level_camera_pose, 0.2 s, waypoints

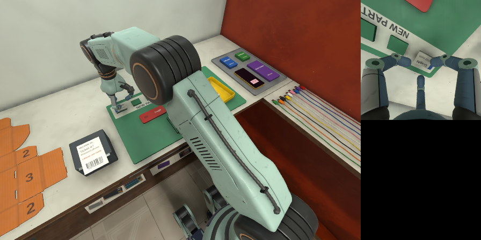R -262 539 489, 1 100 0, -84 1 -54, 43, tips 0 -30 132, 25 15 133, -26 15 132. Base. Camera 1384, 0 81 59, 100 0 0
R434635372501600500416501446043t500500500i500500500m500500500 B500500500

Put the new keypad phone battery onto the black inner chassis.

R434636372500600500416500446044
